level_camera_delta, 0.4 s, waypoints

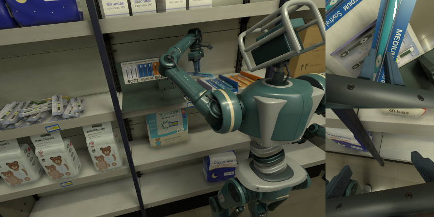R 729 803 890, -34 77 55, 85 0 53, 110. L 182 324 1020, 8 99 -6, -59 0 -81, 17. Base. Camera 1595, -5 48 88, 100 9 0

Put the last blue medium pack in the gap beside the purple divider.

R500500500 L555511479500560499498 B500500500
